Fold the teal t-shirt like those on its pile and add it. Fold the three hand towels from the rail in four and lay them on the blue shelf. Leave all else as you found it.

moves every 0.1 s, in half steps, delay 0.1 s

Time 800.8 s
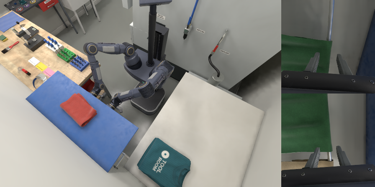C566 R382751335457500410500400500042e404690438 L418751310442500418500400500044e510698350

hold
R499498494 L499498496
R493498487 L493498487
R484498477 L484498477
R479498472 L479498470
R478498466 L476498467
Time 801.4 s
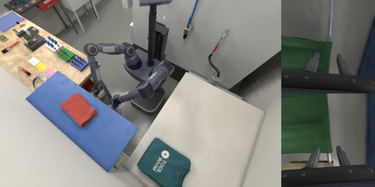C566 R379750331457500410500400500042e404691437 L416751306442500418500400500044e510700350

R478498466 L476500467
R478498466 L476498467
R476498467 L478498466
R479498470 L481496470
R482498475 L484498475
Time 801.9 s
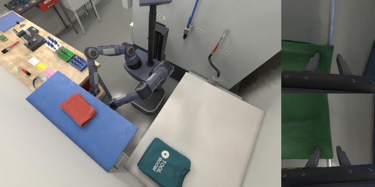C566 R373751322457500410499400500042e404696433 L409751297442500418500400500044e507704350

R488496482e496518493 L488498484
R493498489 L493498489
R499498496 L497498497
hold
hold
